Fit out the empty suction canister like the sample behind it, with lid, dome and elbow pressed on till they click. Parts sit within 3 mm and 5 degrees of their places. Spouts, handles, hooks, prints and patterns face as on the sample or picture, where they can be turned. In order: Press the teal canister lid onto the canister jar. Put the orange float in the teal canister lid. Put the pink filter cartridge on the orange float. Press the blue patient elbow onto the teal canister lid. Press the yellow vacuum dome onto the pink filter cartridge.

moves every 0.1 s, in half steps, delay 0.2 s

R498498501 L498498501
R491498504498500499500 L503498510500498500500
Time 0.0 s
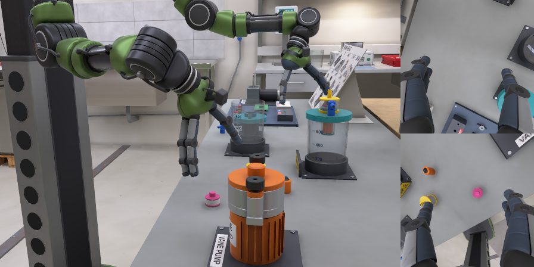C514 R504557449528596500432520429126t500425646i512574647m488574647e416504499 L579548568520592466403515483126t500575645i512426647m488426647e500486609

R482496511491500496500 L512498524498494499500
R466492521481502490500 L522498554495486497500
R450488531471504483500 L529498588493478496500t500499500i500501500m500501500
R440486538461504479500 L524498618490470494500t500498501
R434486542457504476500 L513500637488464493500t500485505i500512504m500512504
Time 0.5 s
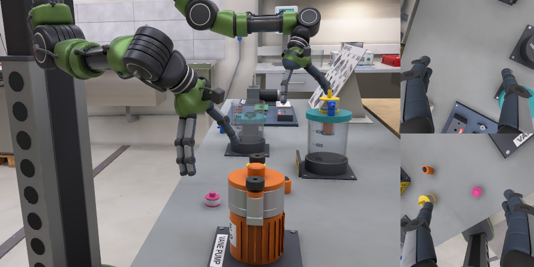C514 R502557451530595495433518428126t500425646i512574647m488574647e410506505 L581548572522591465403515479126t500575645i512426647m488426647e501486613

R434486542454504475500 L500500645485458491500t500496500i500504500m500504500
R436486541454506473500 L489500648485456491500t500498499i500504500m500504500
R436486539454506475500 L482500645485454491500t500503497i500500498m500500498
R435486537456506474500 L475500643485454491500t500499499i500500499m500500499
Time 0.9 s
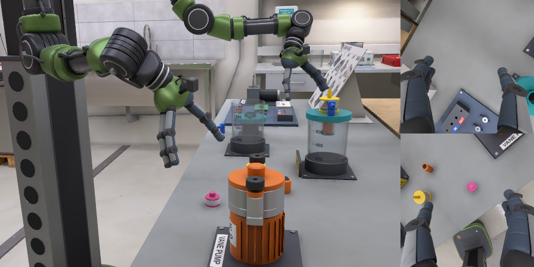C514 R494555456540589476433511427126t500425646i512574647m488574647e398509517 L584548589530589465409516463116t500566648i512433649m488433649e496490620

R441488534461504479500 L470500638485452491500t500486503i500510502m500510502
R449490528471502483500 L465500635485452491500t500498500i500501500m500501500
R466492519480502489500 L462500632485452489500t500485502i500512502m500512502
R480496509 L459500630485452489500t500504499i500498499m500498499
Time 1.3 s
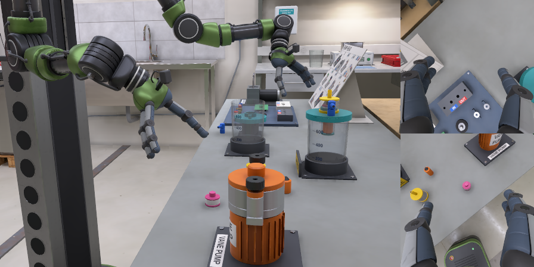C514 R485552461550575456432503427126t500425646i512574647m488574647e383509533 L581548611542584466421516441115t500566647i512434647m488434647e486497629

L457502629485452489500t500505498i500496498m500496498
L455500627483452492500i500493498m500493498
L451500629483452492500t500505498
L447500630483452492500
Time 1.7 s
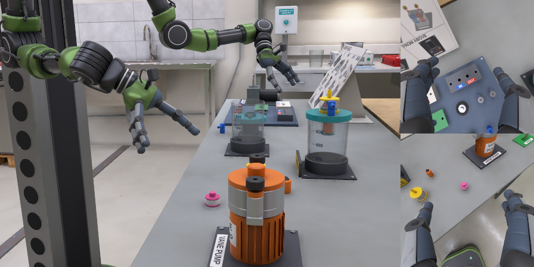C514 R481551463553568450431500428126t500425646i512574647m488574647e377507538 L576548632554579472439514422107t500562647i512438648m488438648e474502635

L443500631485452491500
L437500630485452491500
L430500628485452491500
L423500625487454491500
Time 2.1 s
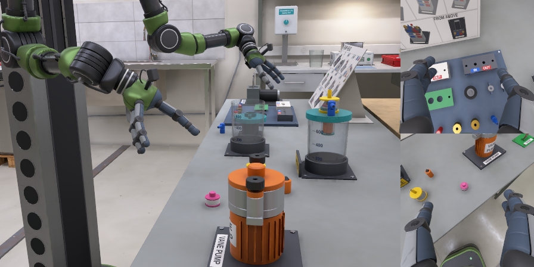C514 R481551463553568449431500428126t500425646i512574647m488574647e377507539 L569548652564575480462508408115t500567645i512434647m488434647e464505638

L417500617487458491500
L412500606488462493500
L419498587490468494500
L432498563493476496500
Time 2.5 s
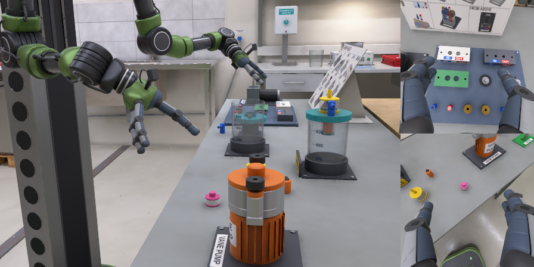C514 R481552463553568449431500428126t500425646i512574647m488574647e377507538 L557549674571570492488501401116t500567645i512434647m488434647e454507638

L454498539
hold
L487500507
hold
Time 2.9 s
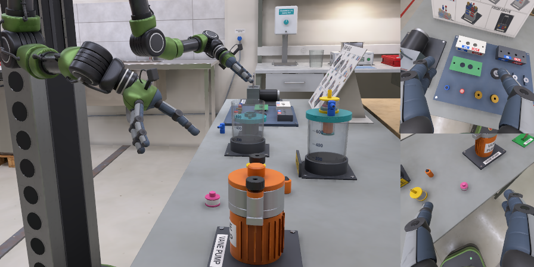C514 R480551463553568449431500428126t500425646i512574647m488574647e377507538 L548548683573568498500497400116t500567645i512434647m488434647e450508637

hold
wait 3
R496498499 L496496499
R494498500
hold
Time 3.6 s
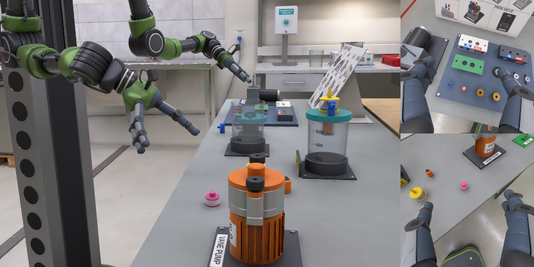C514 R481551463553568449431500428126t500425646i512574647m488574647e377507539 L546549684573568499501497400116t500567645i512434647m488434647e450508637

hold
hold
L498498499
B501497500
B503491500
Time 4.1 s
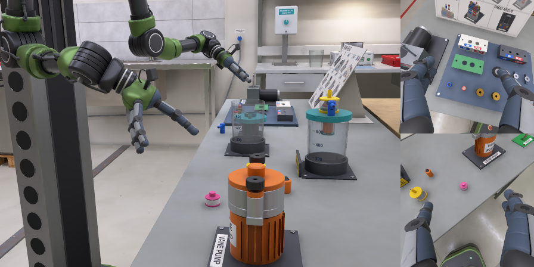C514 R480551463553568449431500428126t500425646i512574647m488574647e377507539 L546548684573568499501497400116t500567645i512434647m488434647e450508637

B505481500
B508470500
B511460500
B513453500
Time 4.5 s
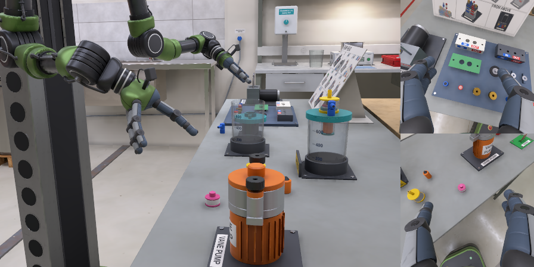C514 R479551459553568449431500428126t500425646i512574647m488574647e376507535 L545549680573568498501497400116t500567645i512434647m488434647e449508633

B515446499
B516440499
B518435500
B518433500
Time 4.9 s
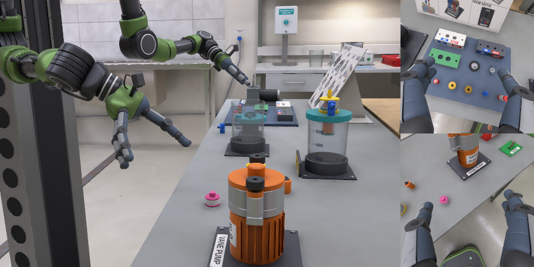C514 R476551437553568449431500428126t500425646i512574647m488574647e373507516 L542548658573568498500497400116t500567645i512434647m488434647e446508613

B519432500
B518431499
B518432499
B518435499
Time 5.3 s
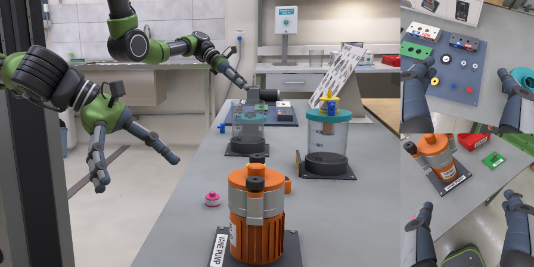C514 R470551405553568449431500428126t500425646i512574647m488574647e367507481 L537548626573568498500497400116t500567645i512434647m488434647e440508578

B517440500
B515446500
B513453500
B511461500
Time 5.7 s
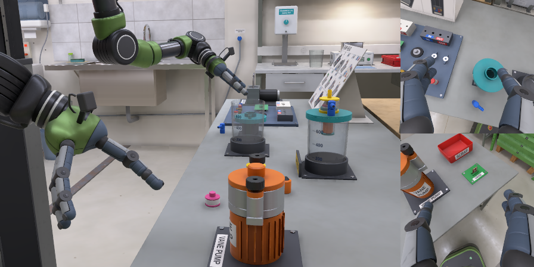C514 R466552378553568450431500428126t500425646i512574647m488574647e363507455 L533548599573568499500498400116t500567645i512434647m488434647e436508552

B508469500
B505479500
B503489500
hold
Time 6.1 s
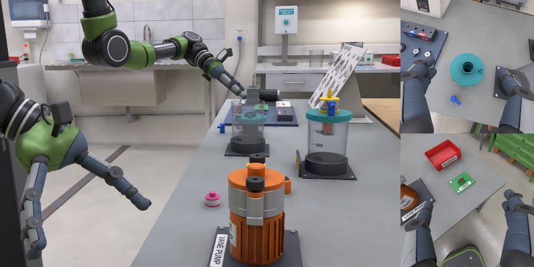C514 R463552364553568450431500428126t500425646i512574647m488574647e361507441 L530548585573568499500498400116t500567645i512434647m488434647e434508538

R502496506498500501500
hold
hold
hold
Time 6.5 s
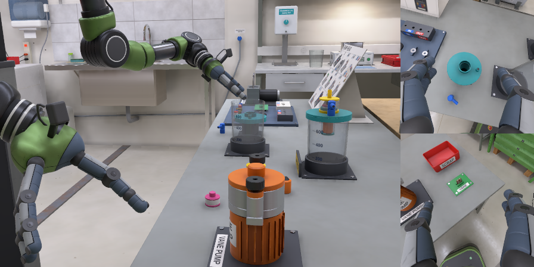C514 R464551364553568449431500428126t500425646i512574647m488574647e361507440 L530549585573568498500497400116t500567645i512434647m488434647e434508537

hold
hold
R496500501
hold
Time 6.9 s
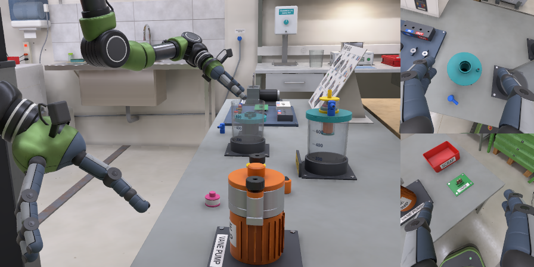C514 R464551364553568449431500428126t500425646i512574647m488574647e361507440 L530548584573568498500497400116t500567645i512434647m488434647e434508537

hold
hold
hold
L498500499
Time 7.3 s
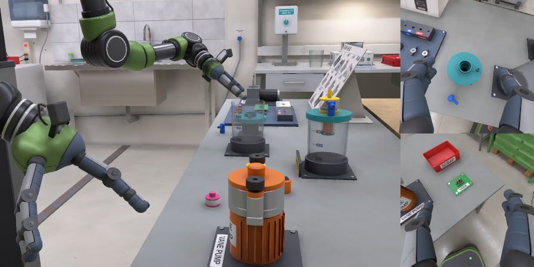C514 R464551364553568449431500428126t500425646i512574647m488574647e360507440 L530549585573568498500497400116t500567645i512434647m488434647e434508537

L497508497499496498500
L497520497501488496500
L494538493500480494500
L494550493502472491500
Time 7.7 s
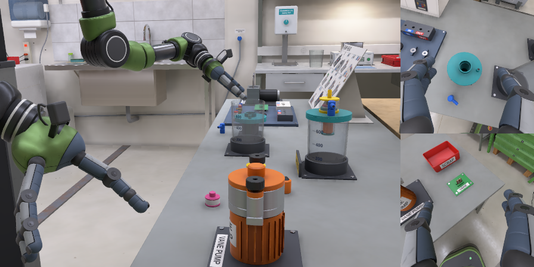C514 R464551364553568449431500428126t500425646i512574647m488574647e360507440 L530550585574568500502497400116t500567645i512434647m488434647e433508537

L492550492500472494500
L492540494500478494500
L495524495501486496500
hold
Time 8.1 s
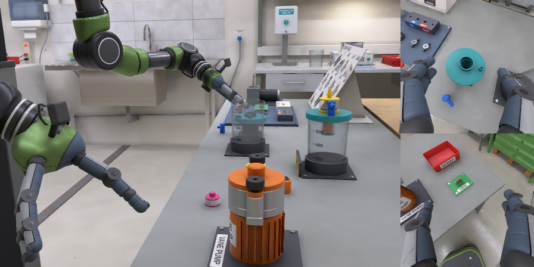C514 R464551364553568449431500428126t500425646i512574647m488574647e361507440 L530557584575565510515497401116t500567645i512434647m488434647e429509531

hold
hold
L498500501
hold
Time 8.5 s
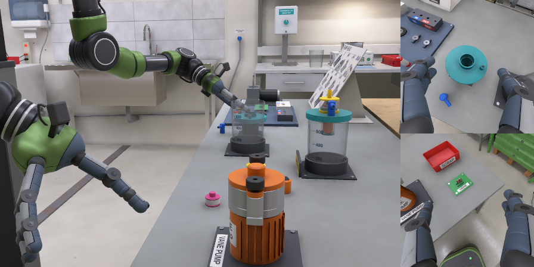C514 R464551364553568449431500428126t500425646i512574647m488574647e360507440 L530559584576564512518497402116t500567645i512434647m488434647e428509530

L498500501
L502504501
L509512502
L520526505
L529538507
L533544508
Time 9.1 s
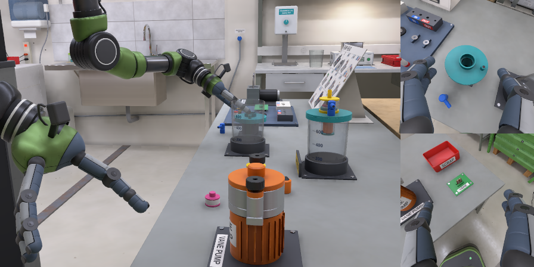C514 R463551364553568449431500428126t500425646i512574647m488574647e360507440 L530560584576564512518497402116t500567645i512434647m488434647e428509530

L530542505t500499500
L524534504t500495501i500503501m500503501
L515524502t500498500i500503500m500503500
L509514502t500496501i500504501m500504501
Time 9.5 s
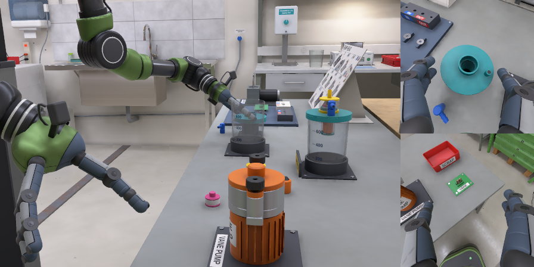C514 R464551364553568449431500428126t500425646i512574647m488574647e360507440 L536567585576564512518497402114t500566645i512434647m488434647e433509535

Lt500501500i500501500m500501500
Lt500501500
Lt500497499i500503499m500503499
hold
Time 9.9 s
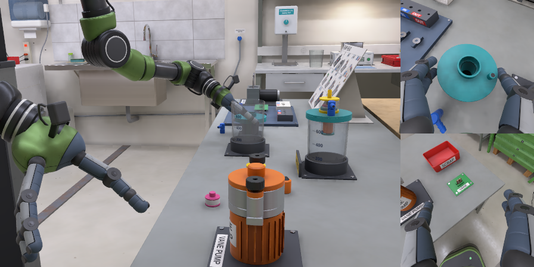C514 R464551364553568449431500428126t500425646i512574647m488574647e360507440 L537569585576564512518497402109t500564646i512437647m488437647e434508536

Lt500496500i500504500m500504500
Lt500495500i500505500m500505500
Lt500494500i500505500m500505500
Lt500499500i500501500m500505500
Lt500497501i500502501m500501501
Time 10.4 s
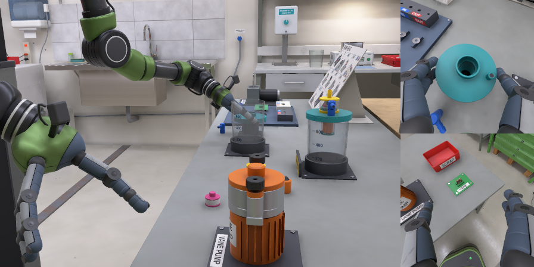C514 R464551364553568449431500428126t500425646i512574647m488574647e360507440 L537569585576564512518497402101t500560645i512441647m488442647e434508536

Lt500492501i500506501m500504501
Lt500487501i500510501m500507501
Lt500487501m500509501
Lt500487501i500511501m500510501
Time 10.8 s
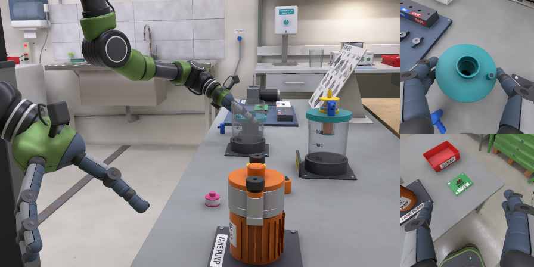C514 R464551364553568449431500428126t500425646i512574647m488574647e360507440 L537569585576564512518497402099t500559645i512442647m488443647e434508536

Lt500488501i500512501
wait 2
L498484499
L498468499
L498438501
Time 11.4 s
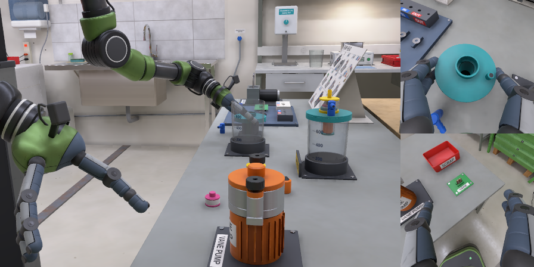C514 R464551364553568449431500428126t500425646i512574647m488574647e360507440 L537569585576564512518497402098t500558645i512442647m488444647e434508536

L498410501
L497384503
L496368501
L494362483
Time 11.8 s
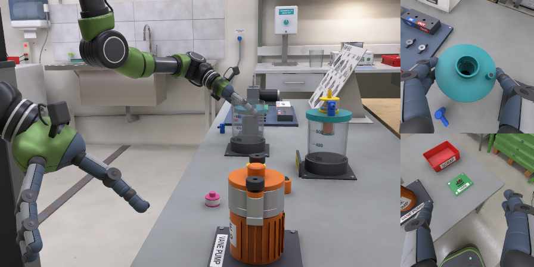C514 R464551364553568449431500428126t500425646i512574647m488574647e360507440 L538560585576564512518498402098t500558645i512442647m488444647e433509535

L491368457
L486384423
L482406397
L479434377
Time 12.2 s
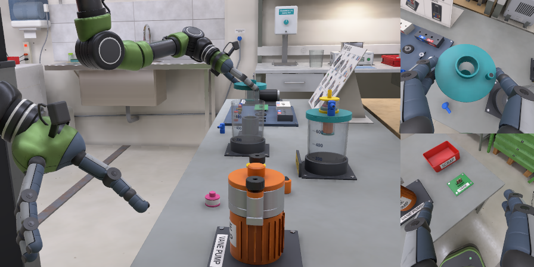C514 R464551364553568449431500428126t500425646i512574647m488574647e360507440 L537538581575564513518498402098t500558645i512442647m488444647e430509531

L477460365499500498500
L476484360
L476504360
L476524366
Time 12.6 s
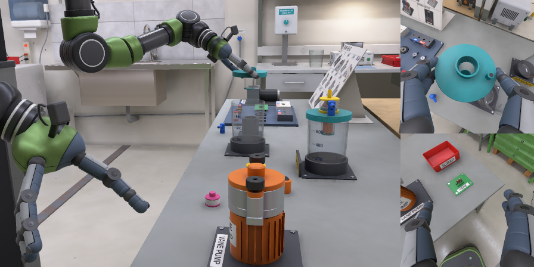C514 R464551364553568449431500428126t500425646i512574647m488574647e360507440 L534530562575564513519498402098t500558645i512442647m488444647e420510522

L477542380
L484556413
L488562447
L494556477
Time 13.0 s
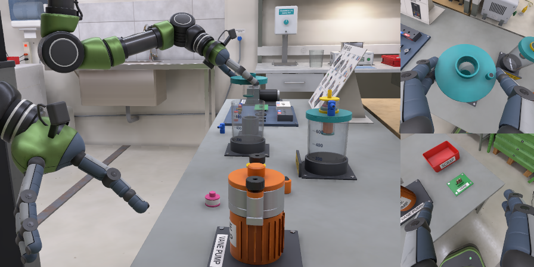C514 R463551364553568449431500428126t500425646i512574647m488574647e360507440 L531535543576564513519498402098t500558645i512442647m488444647e407508517

L496544493
L498528499
L498516501
L498506501
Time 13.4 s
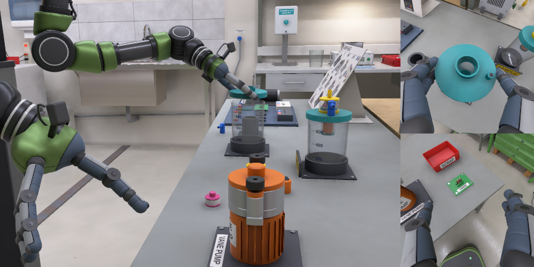C514 R463551364553568449431500428126t500425646i512574647m488574647e360507440 L530542540576564513519497402098t500558645i512442647m488444647e405508517

hold
hold
hold
hold
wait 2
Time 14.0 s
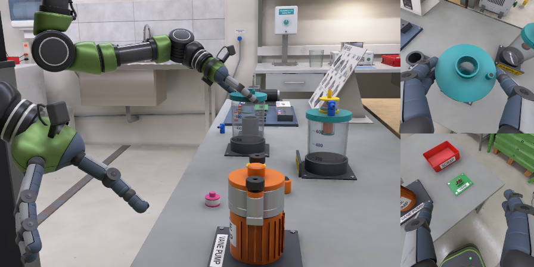C514 R463551364553568449431500428126t500425646i512574647m488574647e360507440 L530543540576564513518498402098t500558645i512442647m488444647e405508517

hold
L500500500499500498500
L500504500
L499506502499500496500
L498508501
L498510501501500496500
L498510501
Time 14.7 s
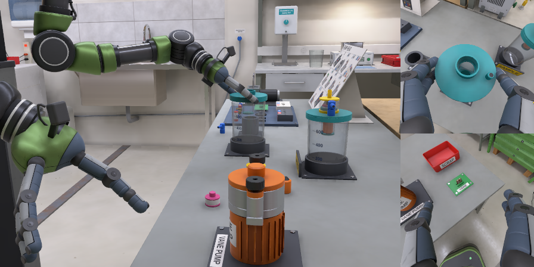C514 R463551364553568449431500428126t500425646i512574647m488574647e360507440 L531544540577563512518497402098t500558645i512442647m488444647e405508517

L498512501
L498510501
L498512501
L498512501
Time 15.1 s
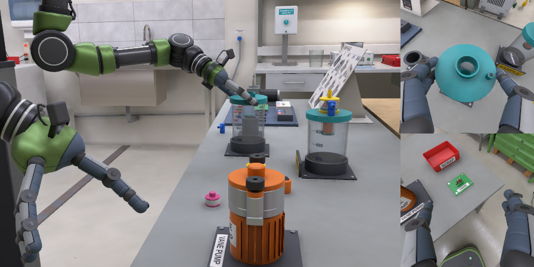C514 R463551364553568449431500428126t500425646i512574647m488574647e360507440 L531546540577562513518497402098t500558645i512442647m488444647e405508516

L498510501
hold
hold
hold
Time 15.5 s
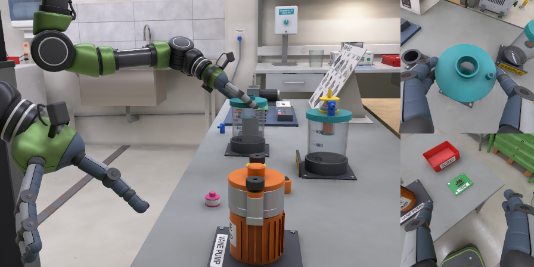C514 R463551364553568449431500428126t500425646i512574647m488574647e360507440 L531548540577562513518497402098t500558645i512442647m488444647e405508516

Lt500494501i500506501m500504501
Lt500501500i500500501m500500501
Lt500502500i500498500m500498500
Lt500503500i500497500m500497500
Lt500503500i500497500m500496500
Lt500505500i500495500m500495500
Li500498500
Li500499500
L498488501
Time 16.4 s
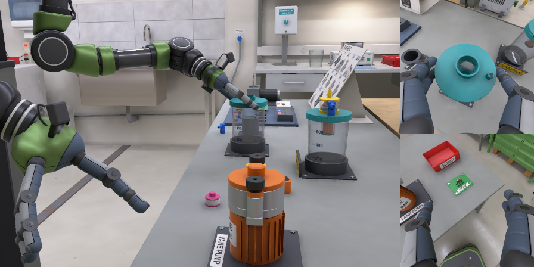C514 R463551364553568449431500428126t500425646i512574647m488574647e360507440 L530548540577562513518497402107t500562645i512437647m488439647e405508516

L498466501
L498448501
L498440501
L500448500501496504500t500495501i500503500m500502500
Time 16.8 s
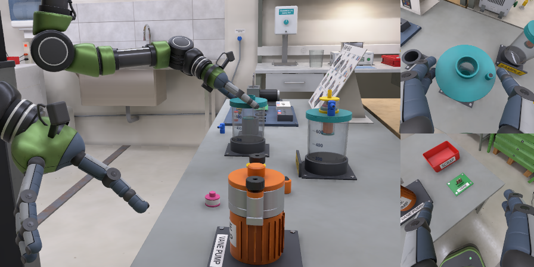C514 R463551364553568449431500428126t500425646i512574647m488574647e360507440 L531545540578562513518497402111t500565645i512436647m488437647e404508516

L500468500503490510500t500479502i500515502m500514502
L502484499503482518500t500495500i500505500m500503499
L502496499504478522500m500502499
L504500501506476521500t500504499i500500499m500500499
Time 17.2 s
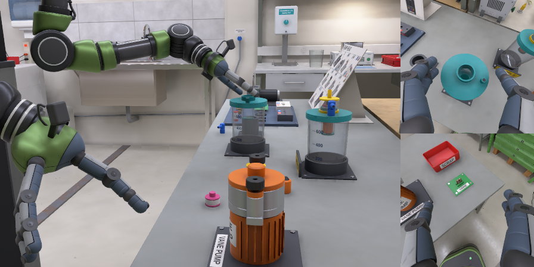C514 R463551364553568449431500428126t500425646i512574647m488574647e360507440 L531538540575564515521499402095t500555647i512443648m488443648e405508517

L504502501506474521500t500492500i500504500m500504500
L504500501506474521500t500497500i500502500m500502500
L504500501506474523500t500499500
L502500499505478519500t500488500i500511500m500511500
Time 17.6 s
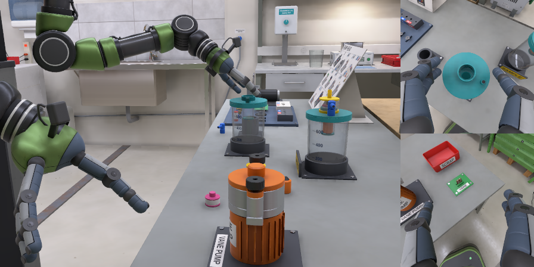C514 R463551364553568449431500428126t500425646i512574647m488574647e360507440 L531539540565572526533504406091t500553646i512445647m488445647e407508520

L500502500504486514500t500498500i500502500m500502500
L500504500t500497499i500503499m500504499
L498504501t500498499i500502499m500502499
L498504501t500484498i500512499m500513499
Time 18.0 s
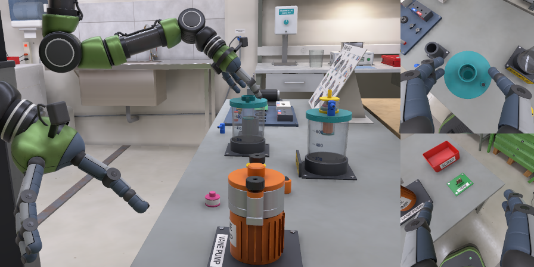C514 R464551364553568449431500428126t500425646i512574647m488574647e360507440 L532539540554577534542510410080t500547646i512451647m488450647e410509522

L498504501t500497500i500505500m500505500
L498504501t500498500i500505500m500506500
L498504501
L498504501t500499500i500503500m500502500
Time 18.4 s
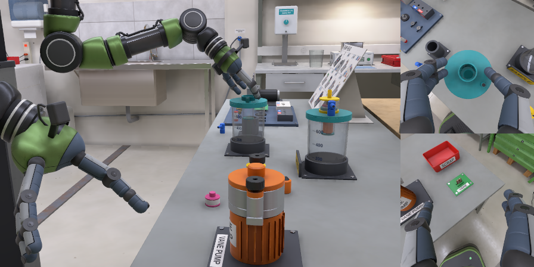C514 R463551364553568449431500428126t500425646i512574647m488574647e360507440 L532540540553577535543511410066t500540645i512457646m488458646e410509522

L498504501t500499500
L498504501
L498504501
L498508501
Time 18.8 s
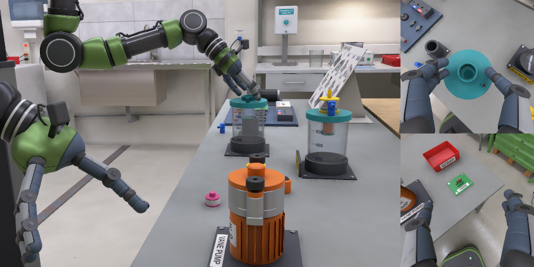C514 R464551364553568449431500428126t500425646i512574647m488574647e360507440 L532541540554577535543511410066t500542645i512459646m488459646e410509522

L498512501
L496516501
L496522501m500501500
L496528501
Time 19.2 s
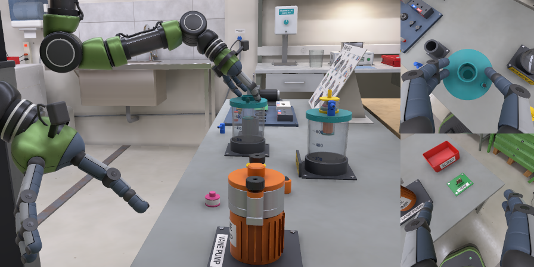C514 R463551364553568449431500428126t500425646i512574647m488574647e360507440 L532542540554577534543510410065t500541645i512460646m488459646e410509522

L496532501
L496534501t500500501m500502501
hold
Lm500503501
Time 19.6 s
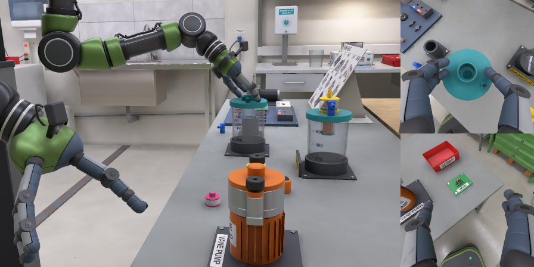C514 R463551364553568449431500428126t500425646i512574647m488574647e360507440 L532542540555576534543509410064t500540645i512460646m488458646e409509522

Lm500504501
Lt500502501
hold
Lm500505501
L497528503t500502502
L497520503t500503502m500505501
L497512503
L499504502m500505500
